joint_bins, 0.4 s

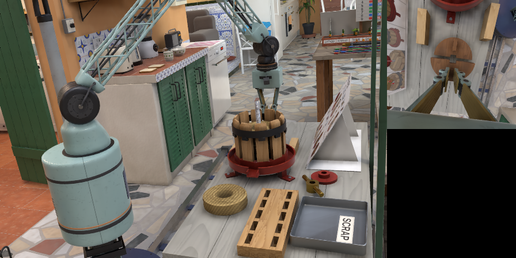R joints -3 45 99 0 37 -47, 825 35 86, -2 0 -100, -76 65 1, 13. Torso joints 42. Base. Camera 13 -1497 690, 27 91 -33, 94 -32 -13

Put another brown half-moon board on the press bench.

128 137 129 128 118 128 0 128 128 128 128
